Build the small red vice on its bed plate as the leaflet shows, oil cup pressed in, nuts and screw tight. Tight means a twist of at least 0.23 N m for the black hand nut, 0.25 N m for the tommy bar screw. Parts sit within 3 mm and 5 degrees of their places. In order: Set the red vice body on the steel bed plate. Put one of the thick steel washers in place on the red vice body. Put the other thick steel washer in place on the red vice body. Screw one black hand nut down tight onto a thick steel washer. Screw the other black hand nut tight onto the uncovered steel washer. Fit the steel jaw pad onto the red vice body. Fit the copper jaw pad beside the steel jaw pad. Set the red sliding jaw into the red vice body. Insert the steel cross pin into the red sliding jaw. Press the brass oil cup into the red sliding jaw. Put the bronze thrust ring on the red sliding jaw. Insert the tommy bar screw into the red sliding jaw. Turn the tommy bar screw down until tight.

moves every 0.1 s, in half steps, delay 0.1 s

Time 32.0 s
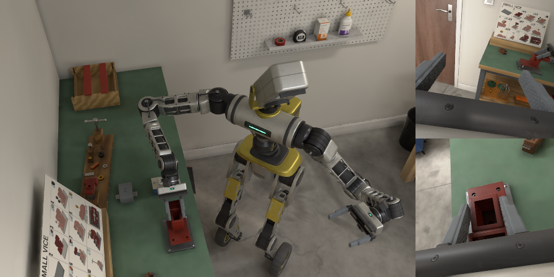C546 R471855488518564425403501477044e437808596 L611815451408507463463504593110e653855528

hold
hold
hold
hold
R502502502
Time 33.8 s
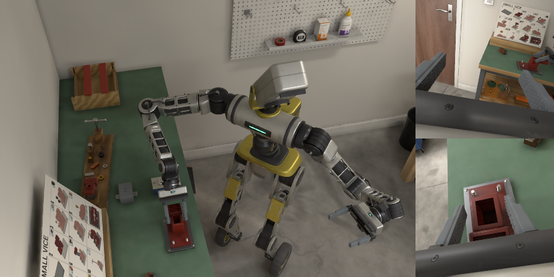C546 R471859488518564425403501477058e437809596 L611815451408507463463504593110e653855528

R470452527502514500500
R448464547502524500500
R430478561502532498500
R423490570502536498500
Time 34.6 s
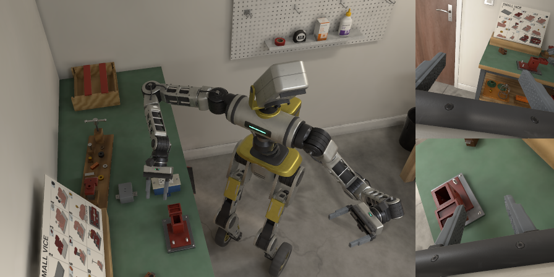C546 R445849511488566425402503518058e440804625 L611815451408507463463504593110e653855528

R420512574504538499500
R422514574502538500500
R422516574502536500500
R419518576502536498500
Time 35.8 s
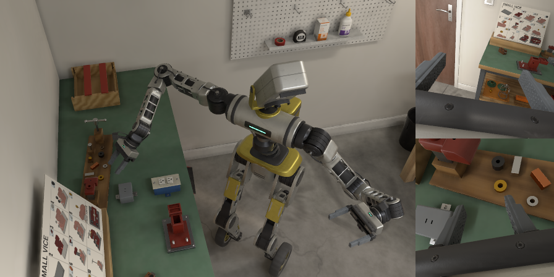C546 R393862561439570462448502586058e451800645 L611815451408507463463504593110e653855528

R443532558502528500500
R463530540500520500500
R482516519500510500500
R495504505
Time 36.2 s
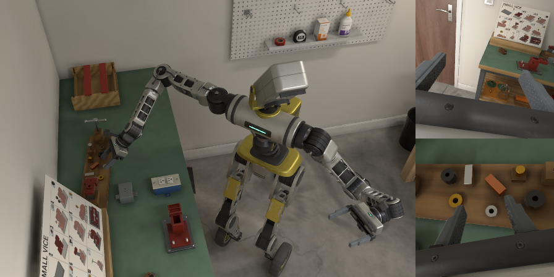C546 R382869572434571475465501594058e450800643 L611815451408507463463504593110e653855528

hold
hold
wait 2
R498502498
hold
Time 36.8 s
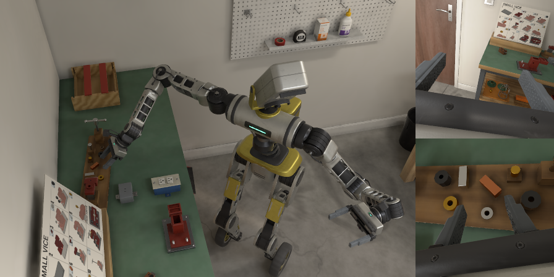C546 R381869572434571475465501594058e450800643 L611815451408507463463504593110e653855528

hold
hold
R500510500502500500473
R500522500
R500524500
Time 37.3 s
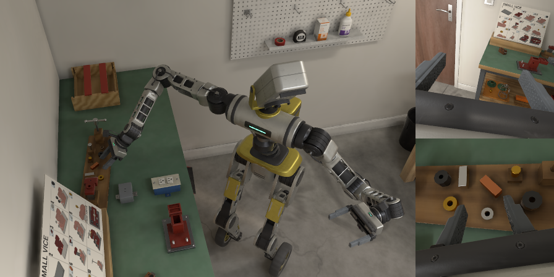C546 R381871572434571476465500594031e449801642 L611815451408507463463504593110e653855528

R500518500
R500510500
hold
hold
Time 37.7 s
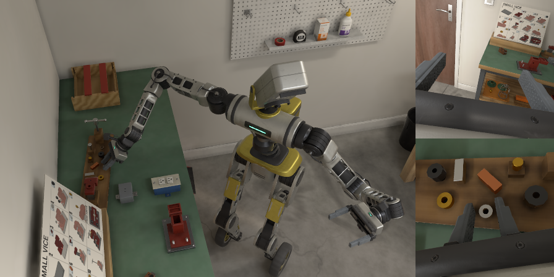C546 R381874572434571476465500594031e448801641 L611815451408507463463504593110e653855528

R500500500500500500469
hold
hold
hold
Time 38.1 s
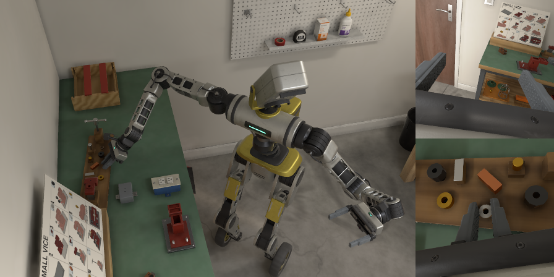C546 R381874572433571476465500594018e448801641 L611815451408507463463504593110e653855528

R505488495
R513468484
R527452467500502500500
R545450448
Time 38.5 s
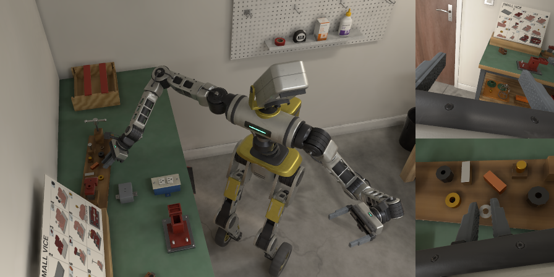C546 R383870570434571476466500594018e449801642 L611815451408507463463504593110e653855528

R558454434500502500500
R563458429500504500500
R566462426
R566466426500502500500
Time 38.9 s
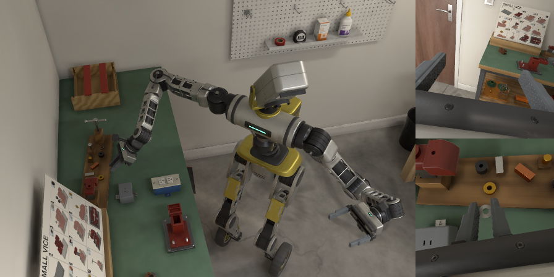C546 R396859555433571477468500595018e446802638 L611815451408507462463504593110e653855528

R566468426500502500500
R566470426500502500500e470502427
R566472426500502500500
R566472424500504500500
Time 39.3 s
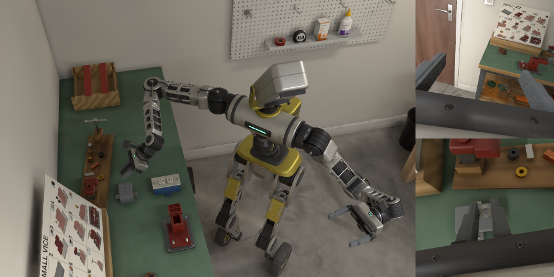C546 R411852539432570478469500595018e440803624 L611815451408507462463504593110e653855528

R568478424
R566478424500502500500
R568480424500502500500
R568482424500504500500
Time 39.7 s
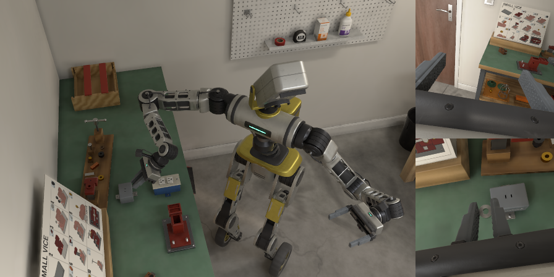C546 R426847522432571480471500596018e437804603 L611815451408507462463504593110e653855528

R569486422e514496393
R569490422500502500500e521492396
R571494422500502500500e529476396
R571498422e539464398 Le503502496
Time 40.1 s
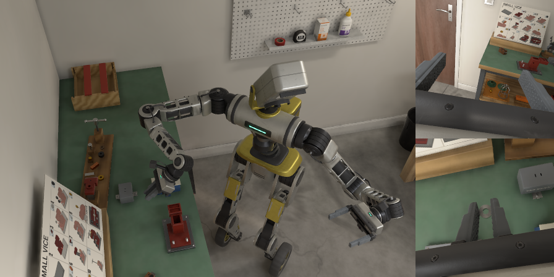C546 R444845503432571482474499596018e442802574 L611816451408507462463504593110e653856528

R569500422498502500500e548474402
R568508424498504498500e555476409
R568524426e563490413
R566532428500502500500
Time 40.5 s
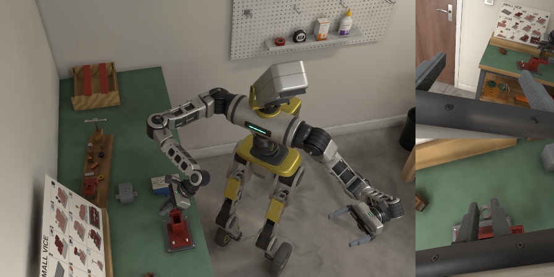C546 R457846489431571483476500597018e450797558 L611816451408507462463504593110e653855528

R558550436
R548568446
R534574464498500500500
R516564481
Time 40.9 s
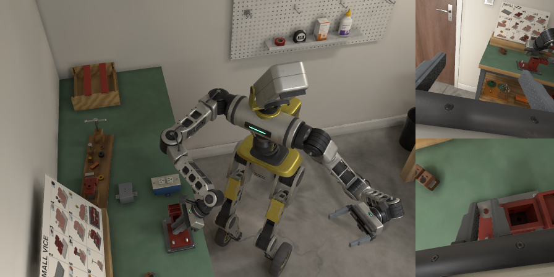C546 R469860475431571484478500597018e466805541 L611815451408507462463504593110e653856528

R505544495
R500520500
R500504500
hold
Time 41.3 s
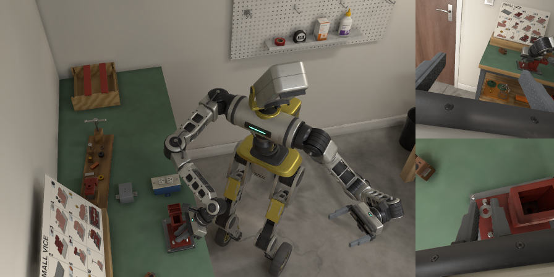C546 R470865474431571484477500597018e468809540 L611815451408507463463504593110e653856528

hold
R488502498
R478504496
R476506495502500500500
R481506494
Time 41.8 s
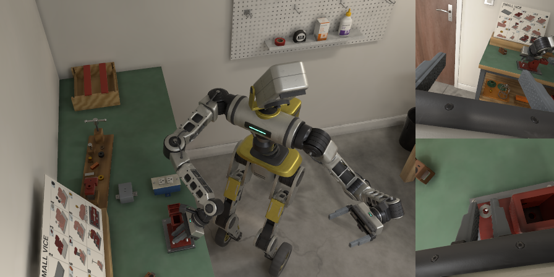C546 R467866473431571484477500597018e467809541 L611815451408507463463504593110e653856528

R489506496
R496506499
R500506500
R500508500
